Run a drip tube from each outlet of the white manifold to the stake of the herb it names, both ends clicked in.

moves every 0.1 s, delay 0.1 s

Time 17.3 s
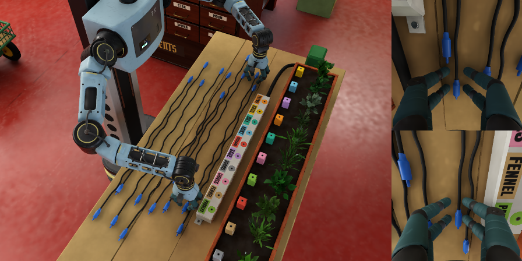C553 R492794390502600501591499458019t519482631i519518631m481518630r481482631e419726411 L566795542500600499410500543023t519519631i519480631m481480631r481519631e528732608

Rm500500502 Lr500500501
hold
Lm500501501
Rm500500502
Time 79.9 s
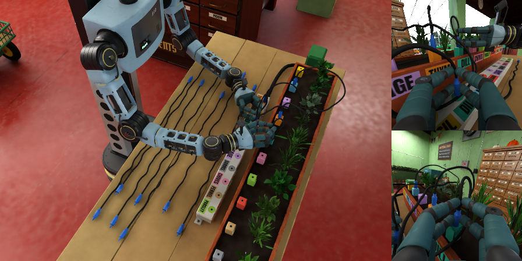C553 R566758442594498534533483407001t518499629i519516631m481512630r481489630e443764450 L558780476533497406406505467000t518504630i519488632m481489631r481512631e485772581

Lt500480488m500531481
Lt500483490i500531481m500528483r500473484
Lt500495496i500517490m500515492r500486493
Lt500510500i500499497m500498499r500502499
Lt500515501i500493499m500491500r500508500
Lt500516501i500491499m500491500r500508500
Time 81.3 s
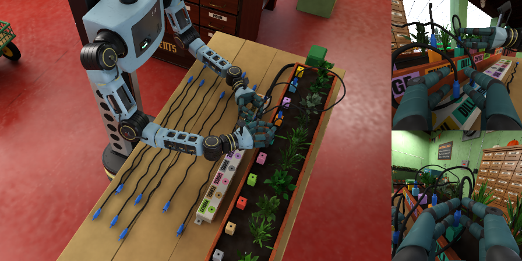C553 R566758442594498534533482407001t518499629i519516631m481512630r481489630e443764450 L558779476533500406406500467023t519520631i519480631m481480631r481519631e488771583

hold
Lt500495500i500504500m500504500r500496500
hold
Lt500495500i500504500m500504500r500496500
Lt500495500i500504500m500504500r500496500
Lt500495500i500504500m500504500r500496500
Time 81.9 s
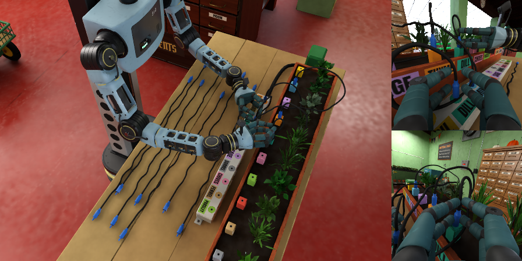C553 R566758442594498534533482407001t518499629i519516631m481512630r481489630e443764450 L558779476533500406406500467015t519515631i519484631m481483631r481516631e488771583

Lt500495500i500504500m500505500r500496500
Lt500495500i500504500m500499500r500496500
Lt500495500i500504500r500501500
Lt500495500i500505500r500501500
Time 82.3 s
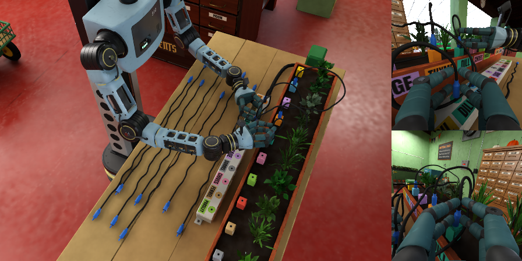C553 R566758442594498534533482407001t518499629i519516631m481512630r481489630e443764450 L558779476533500406406500467005t519509631i519488631m481485631r481513631e488771583

Lt500494500
Lt500493499i500506499
Lt500493496i500510496m500508497r500492497
Lt500483490i500526486m500524489r500476488
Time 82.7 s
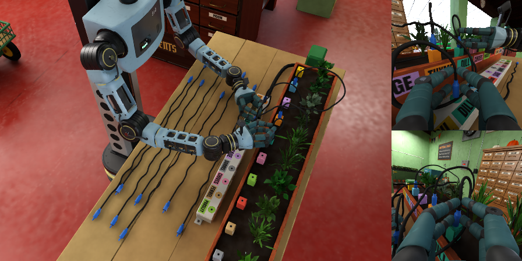C553 R566758442594498534533482407001t518499629i519516631m481512630r481489630e443764450 L558779476533500406406500467003t518506633i519487633m481484631r481514631e488771583

Lt500474483i500538475m500536479r500465478
Lt500471480i500541470m500537475r500463474
Lt500471481i500540471r500464475
hold
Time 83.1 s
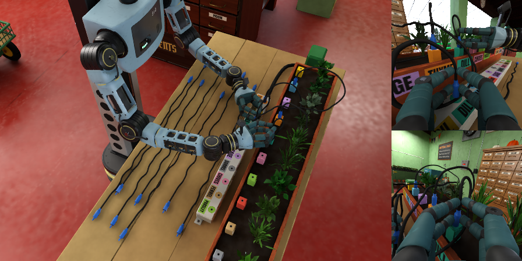C553 R566758442594498534533482407001t518499629i519516631m481512630r481489630e443764450 L558779476533500406406500467001t518507632i519489632m481487630r481510630e488771583

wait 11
L500506499
L499512499
L499515499
L499517500
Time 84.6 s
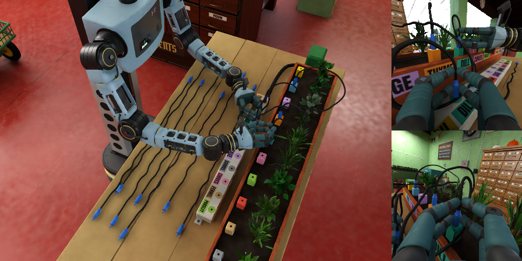C553 R565758442594498534533482407001t518499629i519516631m481512630r481489630e443764450 L558779476533499406406500467001t518507632i519489632m481487630r481509630e487771582

L499518500
L499519500
L500516499t500472482i500539472m500536477r500468477
L500516500t500475485i500535478m500531482r500472482
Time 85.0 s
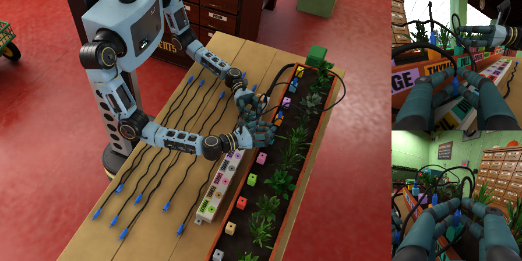C553 R565758442594497534533482407001t518499629i519516631m481512630r481489630e443764450 L558781476533498406406501467001t518507632i519489632m481487630r481508629e486771580

L500515499t500479488i500530483m500526486r500477487
R502502498 L502500498500500500500t500483491i500524488m500520491r500484492
L503498495t500487494i500518492m500511496r500492497
Lt500491497i500512496m500504499r500498500
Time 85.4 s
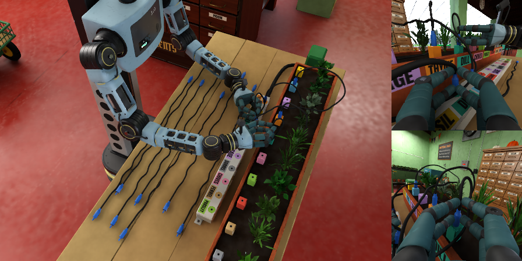C553 R565758442594497534533482407001t518499629i519516631m481512630r481489630e443764450 L557781477533498406406501467002t518507632i519489632m481491629r481505628e485772581

Lt500491496
hold
Rt500516490i500469483m500473485r500527484 Li500511495m500503499r500498499
Rt500506496i500479490m500483492r500517491 Lt500498497i500505497m500499500r500503500
Rt500491500i500494497m500498498r500501498 Lt500507499i500497499m500493502r500510502
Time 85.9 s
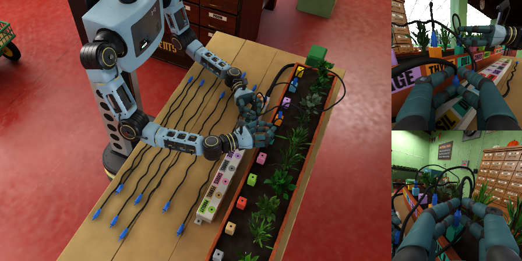C553 R565758442594498534533482407001t518499629i519516631m481512630r481489630e443764450 L558781477533498406406501467003t519507632i519488632m481491629r481506629e485772581

Rt500482502i500503500m500507501r500492501 Lt500512499i500492499m500490502r500513502
Rt500482502i500505500m500508501r500492501 Lm500488503r500514504
Ri500507501m500510502r500493501 Lm500491502r500509502
Rt500496500i500504500m500510502r500495500 Lm500493501r500503501
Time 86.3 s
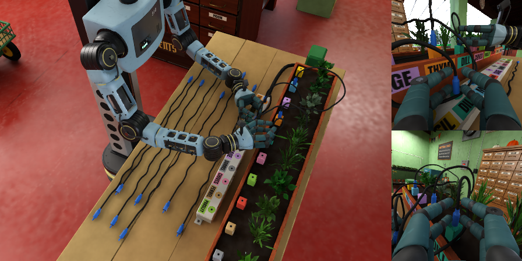C553 R566759441594498534533482407017t518484631i519516631m481513629r481483631e443764450 L558782476533498406406501467018t519517631i519483631m481483630r481517630e486772580

Ri500501500m500510502r500499500 Lr500502500
Rt500501500m500510502 Lr500502500
Rm500510502 Lr500501500
Rm500510503r500501500
Lm500500501r500499500
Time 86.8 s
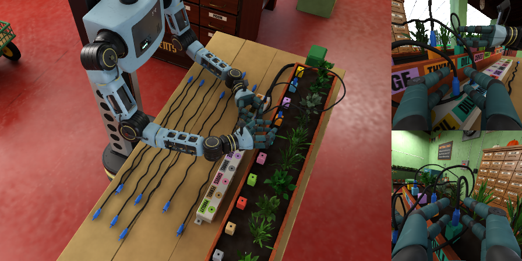C553 R566759441594497534533482407023t518480631i519520631m481518630r481480631e443764450 L558781476533498406406501467023t519519631i519481631m481477631r481520631e485772580

R500500499501500501500m500510503 Lm500501500
R500499498505500503500 L500497499501500501500
R501498497509500505500 L500495498m500502499
R501497497512500506500 L500493498501500501500m500502499
R502497497512501506500 L500494498m500502500
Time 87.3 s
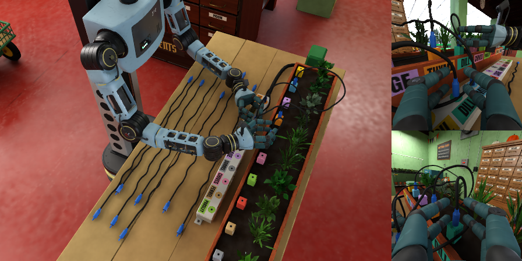C553 R566758441594499534534490406023t518480631i519520631m481519631r481480631e443764450 L558780475533499406406500467023t519519631i519481631m481478631r481520631e486771581

R502498498509501504500 L500496498501500500500
L500498498
hold
R501500499500500500500 L500500499
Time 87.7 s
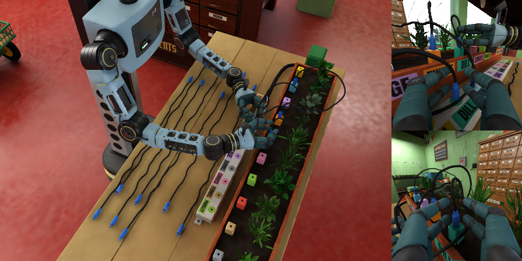C553 R566758441594500533533500406022t518480631i519519631m481519631r481480631e443763449 L558779475533500406406500467023t519519631i519481631m481480631r481520631e488771582

hold
Rm500509501
Ri500502501
Rt500501500i500500501m500504501r500502500 Lt500498500i500501501m500503500r500498500
Rt500504501i500497501m500497501r500505500 Lt500495500i500504501m500506500r500495500
Rt500504500i500496500m500496500r500505500 L500501500i500504500
Rt500505500i500495500m500496500r500505500 Lt500495500i500505500m500506500r500495500
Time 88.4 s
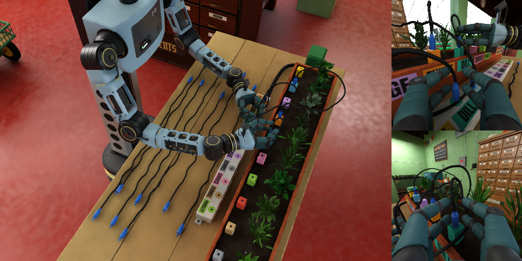C553 R567758440594500533533500406018t518482631i519516631m481516631r481482631e443763449 L559779474533500406406500467018t519516631i519482631m481483631r481517631e488771581

Rt500505500i500495500m500496500r500500499 Lt500495500i500506500m500506500r500495500
Rt500505500i500495500m500496500 L499500501t500495500m500503500r500495500
Rt500505500i500495500m500497501 Lt500495500i500505500m500500499r500495500
Rt500506500i500495500m500502501 Lt500495500i500506500r500499500
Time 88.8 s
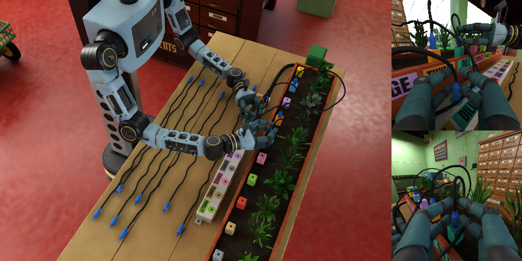C553 R567758440594500533533500406007t518487631i519511631m481511630r481482631e443763449 L559780474533500406406500467006t519510631i519488631m481487632r481512631e488771581

Rt500506499i500495500 Lt500495500i500506500m500500499r500501500
Rt500507499i500495500r500499500 Lt500495500i500506500
Rt500502499i500494500 Lt500495500i500506500
Rt500504498i500497499m500499500r500501500 Lt500494500i500507499
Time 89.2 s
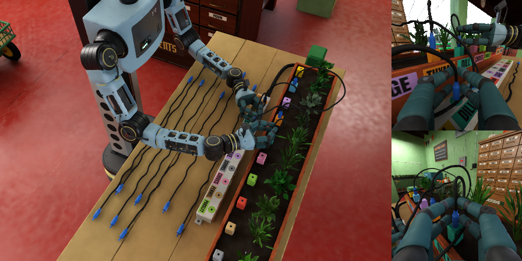C553 R567758440594500533533500406003t518489633i519508632m481512631r481482631e443763449 L559780474533500406406500467000t519506632i519492632m481486631r481513632e488771581

Rt500515493i500481490m500483492r500517494 Lt500496498i500507497m500504499r500495498
Rt500525486i500469479m500470482r500531484 Lt500486492i500523487m500520491r500479490
Rt500530481i500462470m500464474r500537477 Lt500477485i500536475m500533481r500466480
Lt500472481i500541468m500538474r500461473
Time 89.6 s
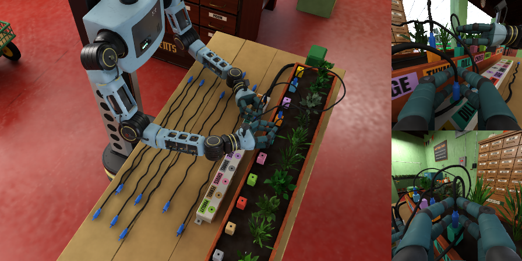C553 R567758440594500533533500406001t518489632i519507632m481509630r481485630e443763449 L559780474533500406406500467000t519504631i519493632m481488631r481510631e488771581

Rr500535478 Lt500473482r500463473
Rt500530482i500463471
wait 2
Lt500475484i500539470m500535476r500465475
Lt500487491i500526482m500524486r500477486
Lt500505498i500502495m500504497r500498497
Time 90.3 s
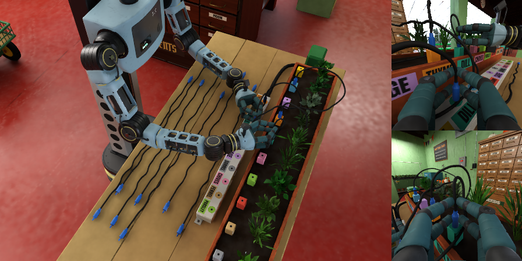C553 R567758440594500533533500406001t518489632i519506631m481509630r481485630e443763449 L559780474533500406406500467000t519503631i519493632m481489631r481509630e487771581

Lt500516501i500488499m500492501r500510501
Lt500516501i500485500m500491501r500511501
Lm500491501r500511501
Lt500504500i500494500m500496500r500505500
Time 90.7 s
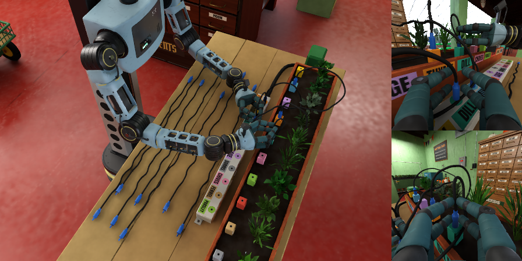C553 R567758440594500533533500406001t518489632i519506631m481509630r481486630e443763449 L559780474533500406406500467018t519518631i519483631m481482631r481517631e488771581

Li500498500r500501500
Lt500499500
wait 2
L499499502
L498499504
L498499505
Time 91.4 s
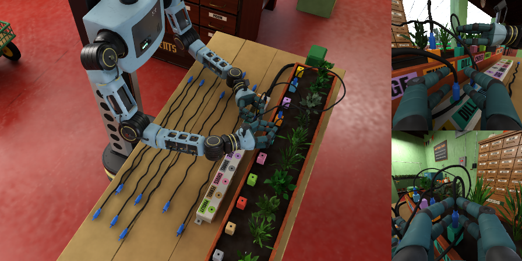C553 R567758440594500533533500406001t518489632i519506631m481509630r481486630e443763449 L559780474533500406406500467023t519520631i519480631m481480631r481520631e488771581

L498499504
L499500503
hold
hold
